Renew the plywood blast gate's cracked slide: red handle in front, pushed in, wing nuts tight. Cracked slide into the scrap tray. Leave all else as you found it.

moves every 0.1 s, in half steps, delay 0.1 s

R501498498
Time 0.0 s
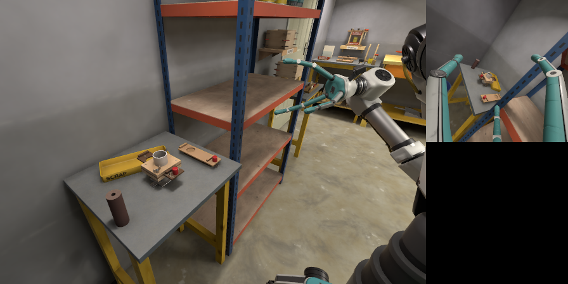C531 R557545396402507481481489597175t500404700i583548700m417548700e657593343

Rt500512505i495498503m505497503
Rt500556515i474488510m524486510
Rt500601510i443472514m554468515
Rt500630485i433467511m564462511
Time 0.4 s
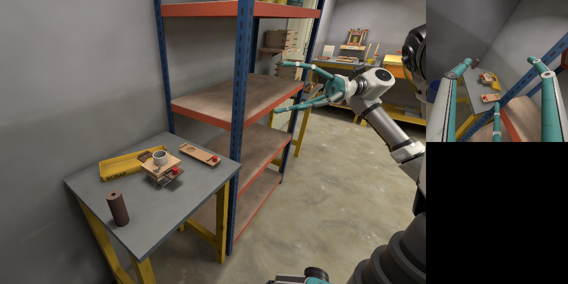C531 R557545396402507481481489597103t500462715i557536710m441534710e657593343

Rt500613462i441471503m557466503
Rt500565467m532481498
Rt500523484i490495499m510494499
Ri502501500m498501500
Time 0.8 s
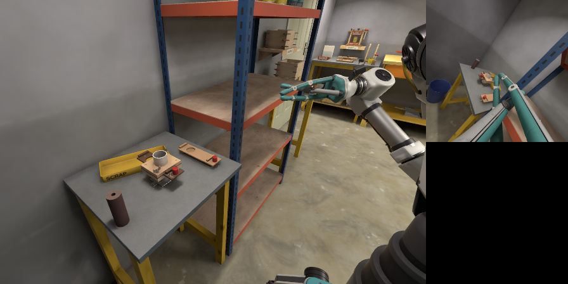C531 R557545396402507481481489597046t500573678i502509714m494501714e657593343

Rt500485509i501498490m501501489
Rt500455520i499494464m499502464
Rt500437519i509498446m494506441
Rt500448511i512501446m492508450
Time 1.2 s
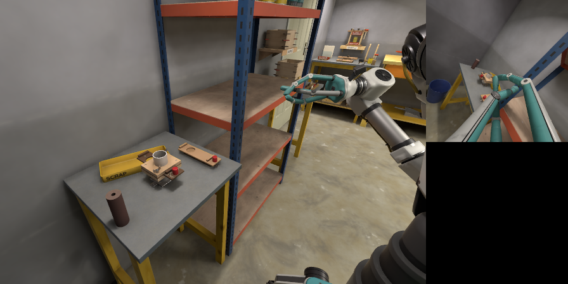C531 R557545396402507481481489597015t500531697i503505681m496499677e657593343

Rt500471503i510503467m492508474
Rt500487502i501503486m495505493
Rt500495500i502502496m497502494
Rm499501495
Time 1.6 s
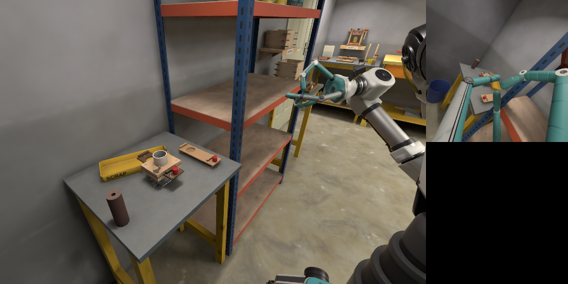C531 R557545396402507481481489597009t500503699i512507648m486507651e657593343

B499500502
B496499509
B492498518
B488497528
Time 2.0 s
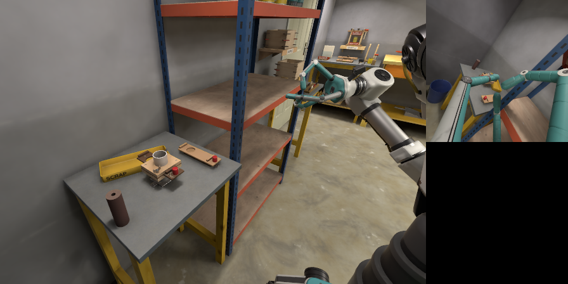C531 R556545395402507479479489597008t500500700i514508646m487508646e657593343

B485496536
B481494544
B478493552
B475492559
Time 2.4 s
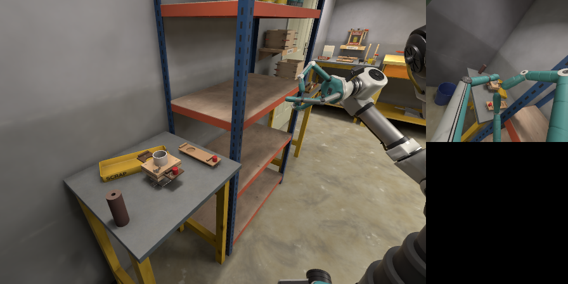C531 R554545387405507468468489594008t500500700i514508646m487508646e659593347

B473492565
B471491570
B469490574
B467489578
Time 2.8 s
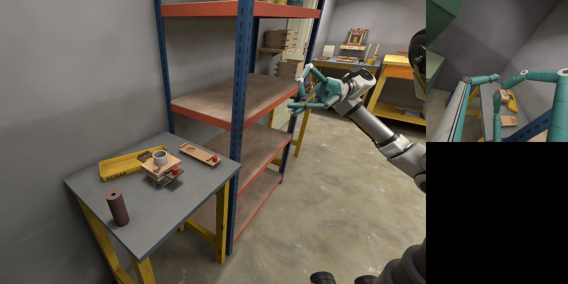C531 R551545372415507447447489584008t500500700i514508646m487508646e663593359

B466489580
B466489581
B466489581
B467489581
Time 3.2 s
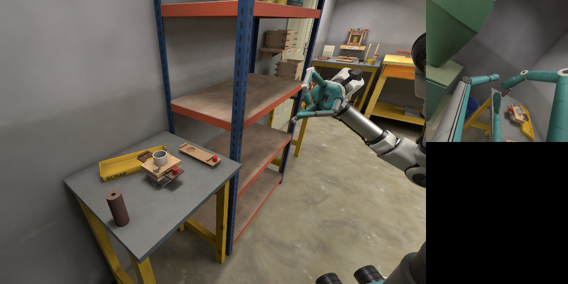C531 R551545358429507430430489571008t500500700i514508646m487508646e664593367

B467489579
B468490576
B470490571
B472491566
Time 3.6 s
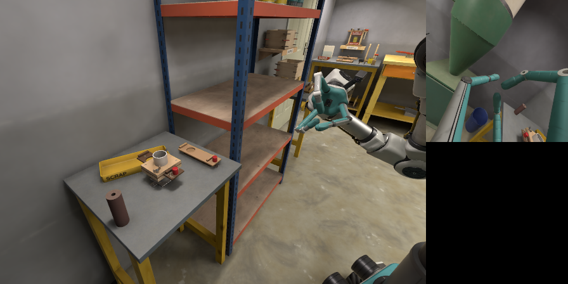C531 R556545343447507415415489552008t500500700i514508646m487508646e663593378

B475492561
B477493555
R502498496 B480494548
B483495539
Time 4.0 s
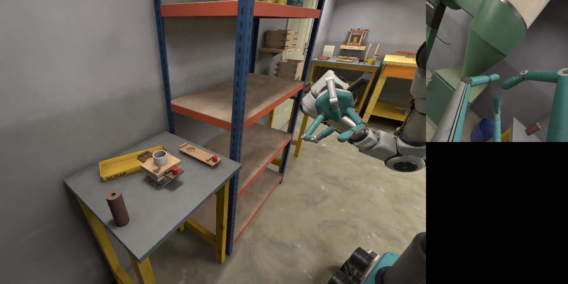C531 R561545332465507407407489535008t500500700i514508646m487508646e659593388

B487496531
B491498522
B495499513
hold
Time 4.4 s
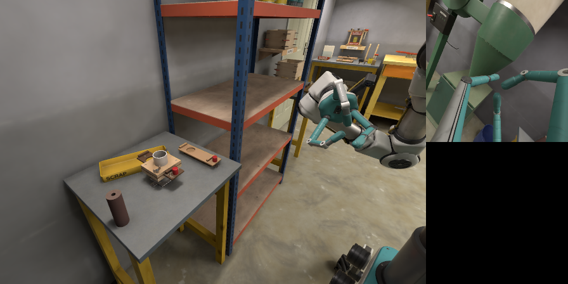C531 R564545328471507405405489528008t500500700i514508646m487508646e658593391

hold
hold
hold
R502488496494494500500
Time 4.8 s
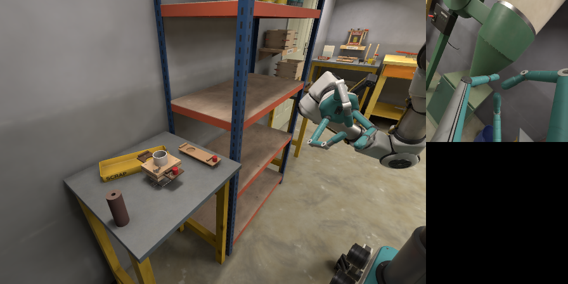C531 R564545327471507404405489528008t500500700i514508646m487508646e657593391

R502476490485486500500
R501456481470472498500
R500438474458460498500
R499422471447448497500
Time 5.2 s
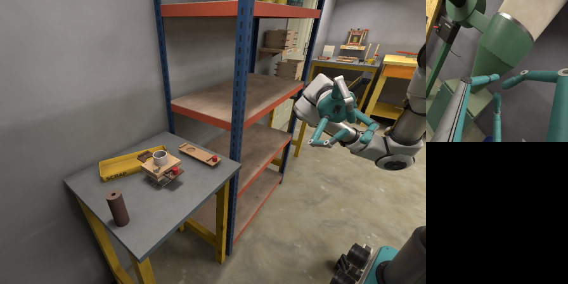C531 R565541326480497402402492520008t500500700i514508646m487508646e653594391

R498410473442440498500
R499404482439434501500
R501400492441430501500
R500400506444426505500
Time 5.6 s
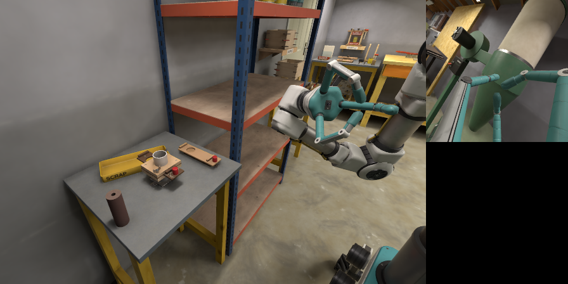C531 R567523322516463408401494485008t500500700i514508646m487508646e628601383

R497400518447424508500
R491402533449422509500
R486404544452422512500e342478432
R480410559453420513500
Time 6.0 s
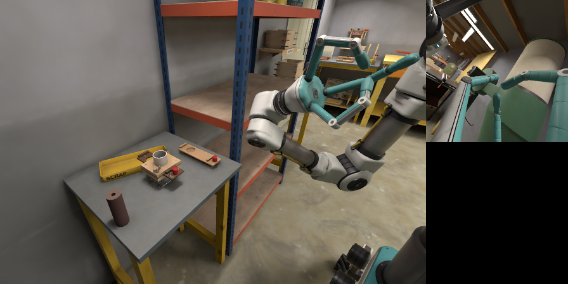C531 R568508327548444432413483453008t500500700i514508646m487508646e609602375

R473414569456420516500
R462420582457420519500
R454426589458420522500
R441434599460420524500e367424425
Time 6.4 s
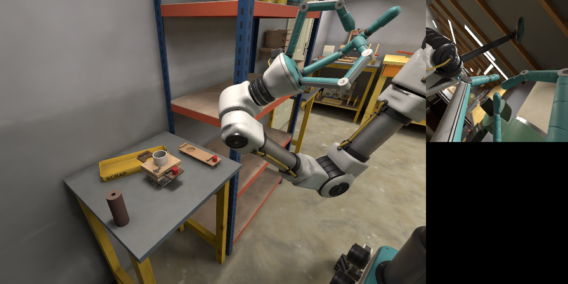C531 R564494341574438474443461428008t500500700i514508646m487508646e586596364

R432442606459420526500e377416427
R421452612457420530500e386410431
R411462615457422530500e397406431
R399476616455424531500e410404430
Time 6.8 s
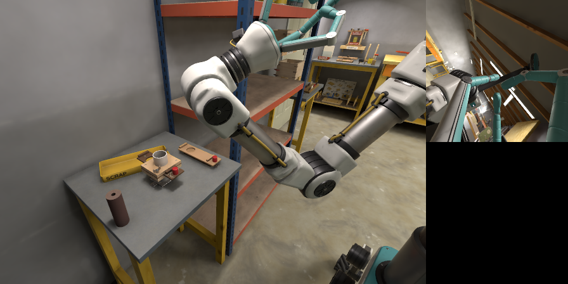C531 R552486364583452528489436424008t500500700i514508646m487508646e561580349

R391490615454424533500e429400401
R383506609451426534500e447392363
R378524601448428537500e464384346
R373544586445430538500e480382351
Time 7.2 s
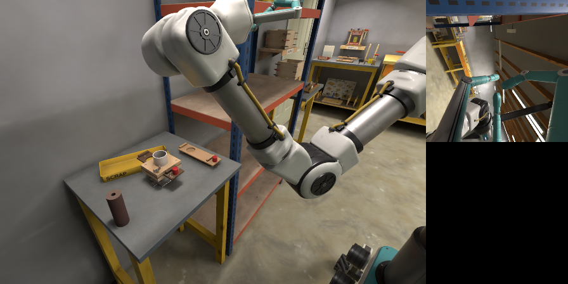C531 R533488384570478568528421446008t500500700i514508646m487508646e551563331

R371560574443430539500e485394385
R370578556442434541500
R371590539440436540500
R372602520437440541500
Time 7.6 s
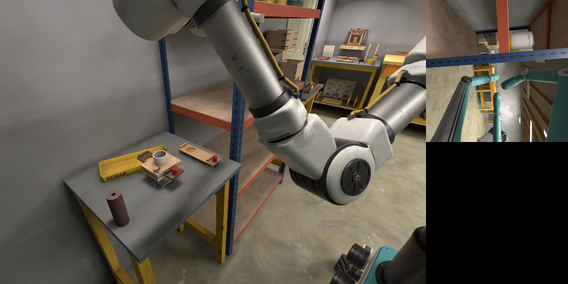C531 R513499395546511588555419481008t500500700i514508646m487508646e549551318

R379610504435442542500
R388616483432446543500
R398622468429450544500e513474464
R409624453427456545500
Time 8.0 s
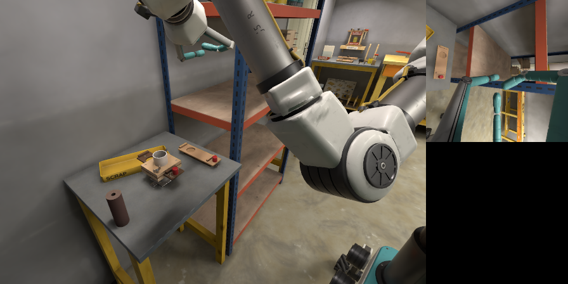C531 R491519396513549587571434527008t500500700i514508646m487508646e549542310

R421626445426462547500
R439624440423468548500
R456622438423474550500
R479620446423484550500
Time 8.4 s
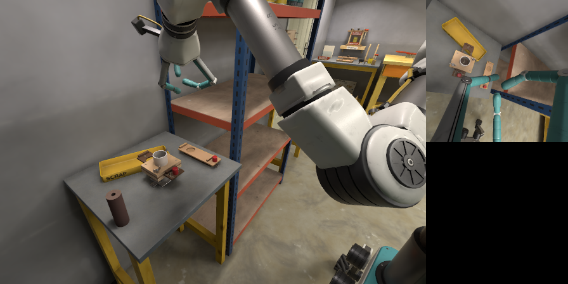C531 R475544384478580555574477564008t500500700i514508646m487508646e554540303

R503616456423492550500
R524606473428500548500
R541592489437506543500
R543568501451510534500
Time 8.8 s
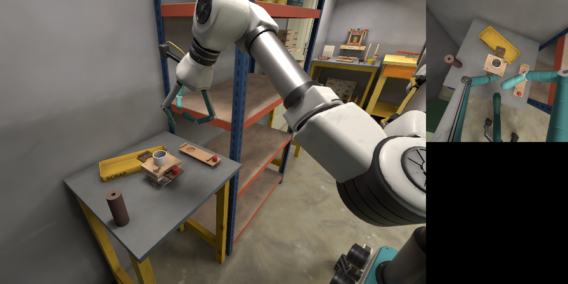C531 R475563377455587521572522565008t500500700i514508646m487508646e559543298

R537546505466508525500
R524526504479506513500
hold
R506502500
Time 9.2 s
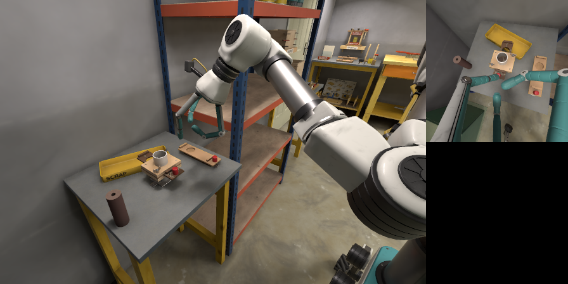C531 R479568376446584510571539558008t500500700i514508646m487508646e562546297

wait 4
R504496500
R504494500
hold
hold
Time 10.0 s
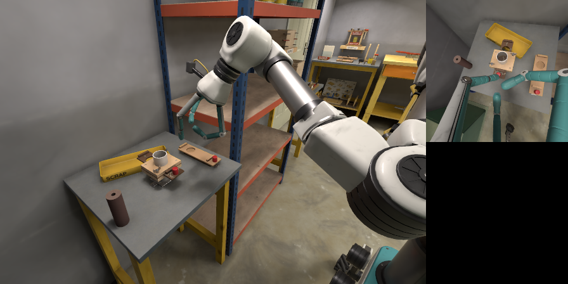C531 R479569376446584509572539558008t500500700i514508646m487508646e561545298

hold
R494502510495506502500
R481512525490516504500
R459526546479528504500
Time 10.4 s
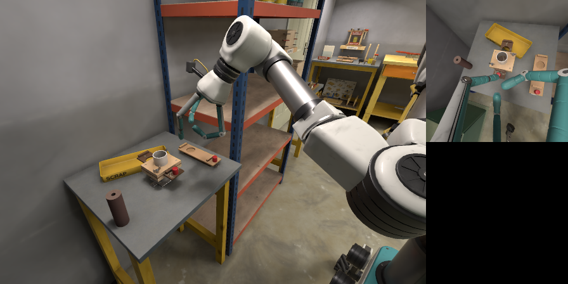C531 R478569377446584509572540556008t500500700i514508646m487508646e561545298

R443538565470540505500
R427548582463550506500
R420556592460554507500
R421554591459554509500
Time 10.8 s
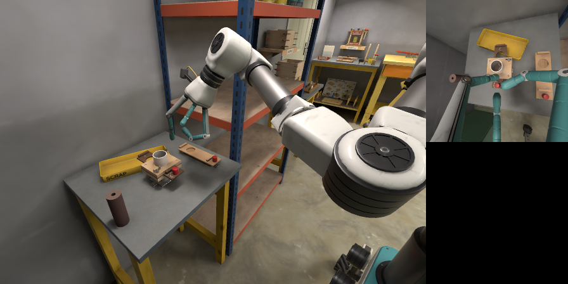C531 R469575387446584507581549532008t500500700i514508646m487508646e554542304

R427550582462550508500
R443538565471542507500
R461526547478530506500
R478512526488518504500
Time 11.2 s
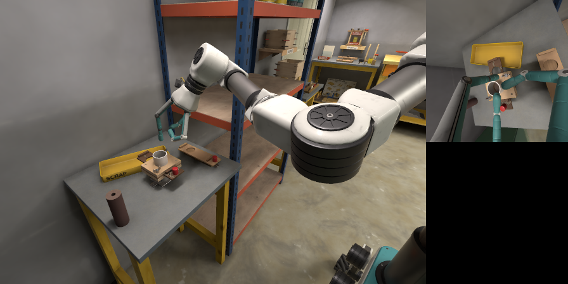C531 R456584400445583505583555498008t500500700i514508646m487508646e543537318

hold
hold
hold
hold
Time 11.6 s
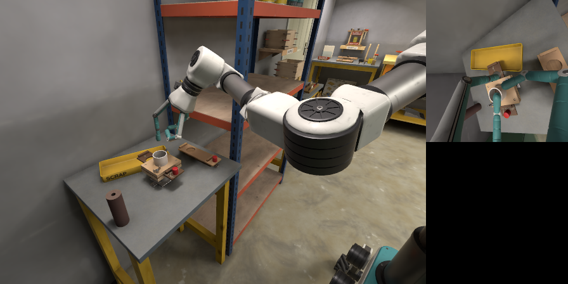C531 R455585402444583505583556493008t500500700i514508646m487508646e542536319

R504512502
R504528500
R506544500
R504550500
R504546500e504522506
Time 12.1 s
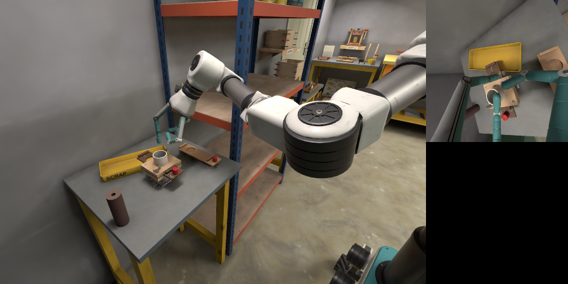C531 R455590402444583505583556493008t500500700i514508646m487508646e543539319

R504538500e504518506
R503526493e504510500
R500512485
R502502479
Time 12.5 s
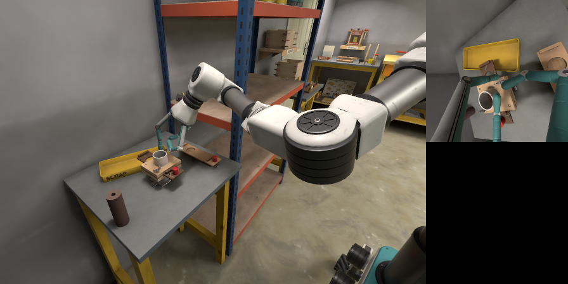C531 R455596402444583505583556493008t500500700i514508646m487508646e544541319

R506498476
R512496477
R517496481
R520496482
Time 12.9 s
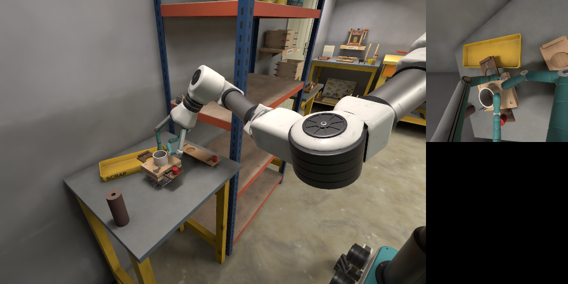C531 R456596399444583505583556493009t500499700i514508646m487508646e545541317

R523496486t500502499
Rt500504499
hold
Rt500505498
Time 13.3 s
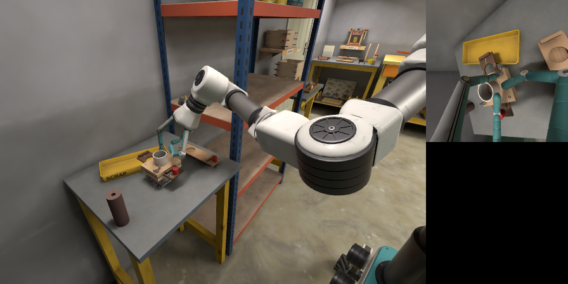C531 R458596397444583505583556493010t500497701i514508646m487508646e547542314

Rt500505498
Rt500506498
hold
hold
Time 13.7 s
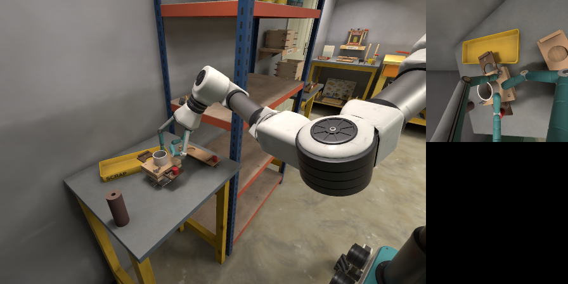C531 R459596397444583505583556493009t500499700i514508646m487508646e547542314

R504498500
hold
R508498501
R520496508
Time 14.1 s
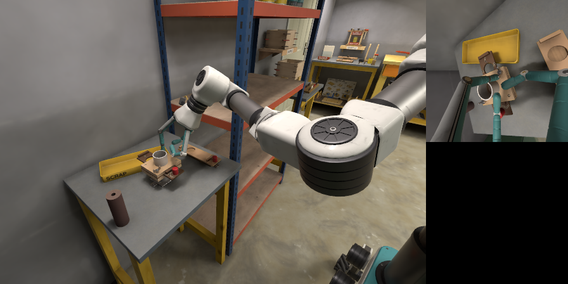C531 R459596396444583505583556493008t500500700i514508646m487508646e547542314

R534496518
R527496535
R508496549
R478494543
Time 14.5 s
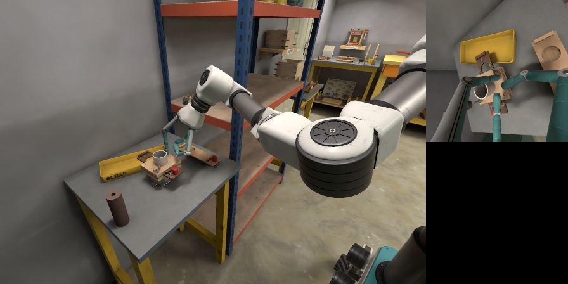C531 R462596398444583505583556493010t500502699i514508646m487508646e547542314

R459496526
R456494492t500497501
R464496466t500495501
R492496451t500493502
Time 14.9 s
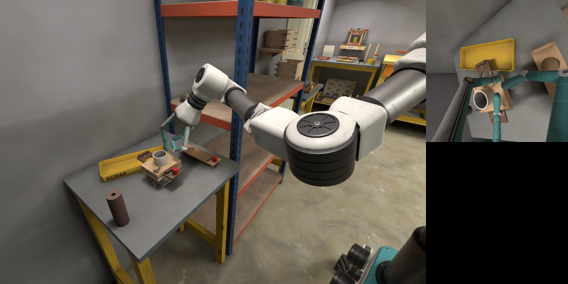C531 R458596403445583505583556493013t500507697i514508646m487508646e544542320

R519496449t500493503e521498459
R542496466t500496502e519502465
R554494496
R542494528t500503499
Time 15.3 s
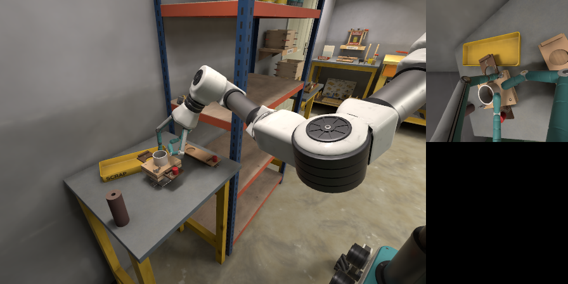C531 R458596397444583505583556493011t500496701i514508646m487508646e547542315

R519496547t500506498
R490496550t500508497
R469496548t500509497
R462498530t500507497
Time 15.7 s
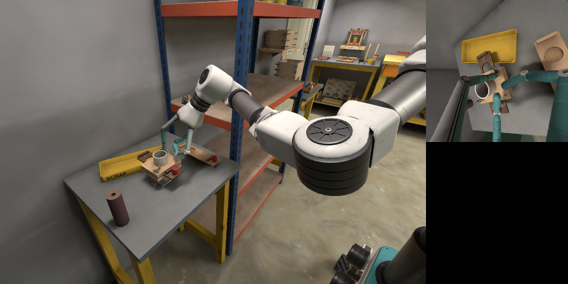C531 R460596398444583502583556495011t500496701i514508646m487508646e546542316

R468500508
R490502492
R515502474t500496502
R539500475
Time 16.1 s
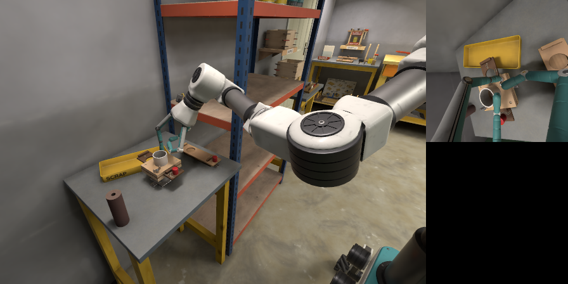C531 R456595400444583504583556493011t500504697i514508646m487508646e545541318

R551498491t500497502
R545496521e501506503
R527496544e486502529
R496496550t500506498
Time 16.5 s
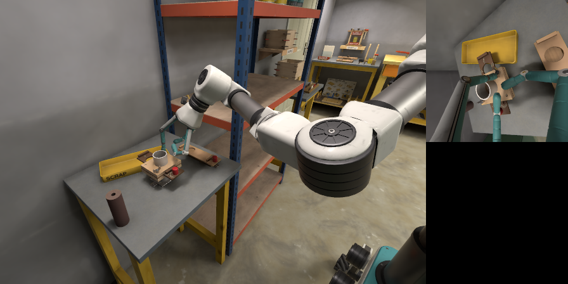C531 R461596398444583504583556494012t500495702i514508646m487508646e547542315

R473494549t500507498
R456496516t500502499
R456496480
R480496455t500496501
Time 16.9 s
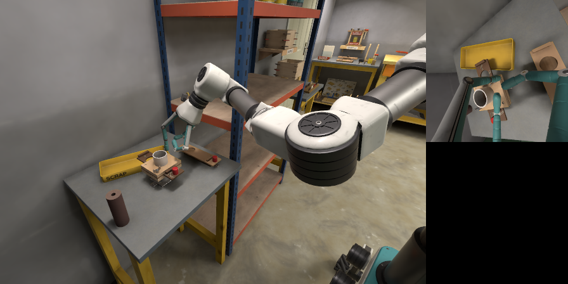C531 R458596404444583505583556493011t500505698i514508646m487508646e544542320

R509496447t500495502
R535496458t500495502
R551496482
R548496516t500502499
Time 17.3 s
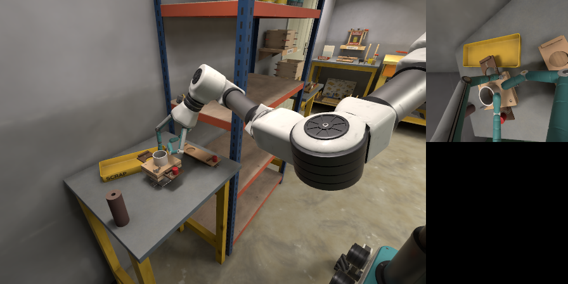C531 R457596398444583505583556493010t500497701i514508646m487508646e546541315

R531494541t500505498
R501494548t500507498
R478494552t500508497
R467496538t500507497e476490536
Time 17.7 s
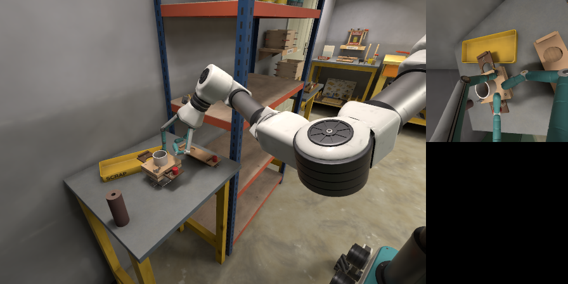C531 R461596398444583503583556494011t500496701i514508646m487508646e546543316

R464498520t500504498
R481500499t500498501
R502500484t500495502
R529500471t500495502
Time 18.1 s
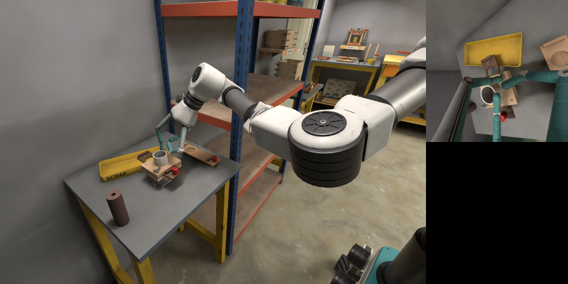C531 R456595400444583504583556493012t500505697i514508646m487508646e544541319

R547498481t500495502
R549496507t500497502
R538496533
R515494543t500505499
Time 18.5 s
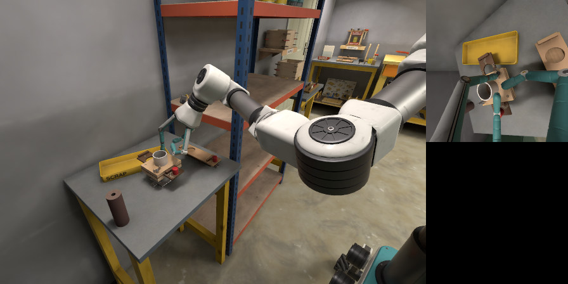C531 R460595398444583505583556493012t500495701i514508646m487508646e547542314

R495496539t500508498
R487498525t500510497
R486498512t500507497
Rt500500499
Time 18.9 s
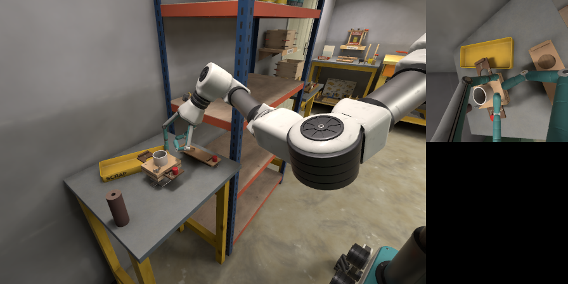C531 R461595403444583505583556493008t500500700i514508646m487508646e545542318

hold
R500496500
hold
hold
hold
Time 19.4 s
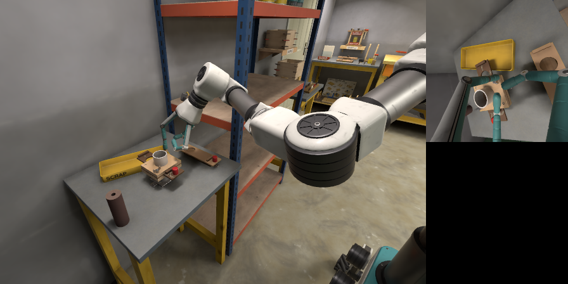C531 R459595404444583505583556493008t500500699i514508646m487508646e544542319

R503482499
R503464497
R504440484
R506428466499502502500e501460472
R508440430499504502500
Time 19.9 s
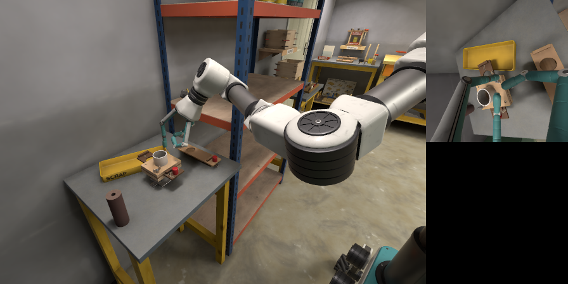C531 R459590403444583505583556493008t500500699i514508646m487508646e544539317

R513462397500508500500
R513482375500508500500
R514494369500510500500
R512508388
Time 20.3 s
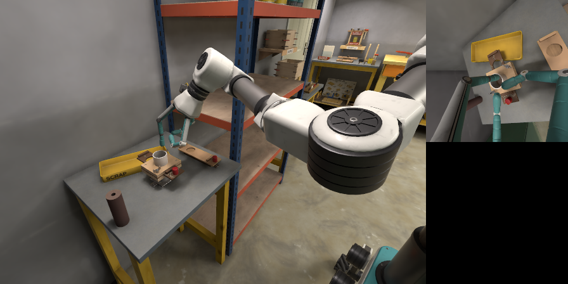C531 R460584387444583507582556490008t500500699i514508646m487508646e552536303

R510522413500506500500
R507540447
R504554474
R504554491e510528502
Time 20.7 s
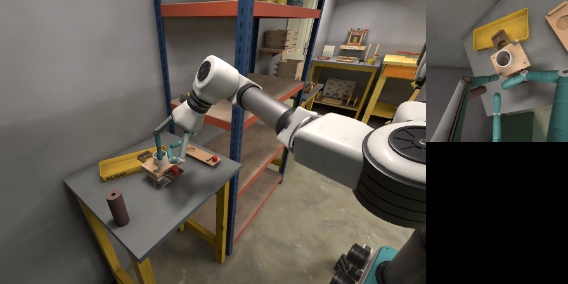C531 R462587375444583509582556488008t500500699i514508646m487508646e559537296

R503546499e504522506
R504528506
R503514514
R500504520
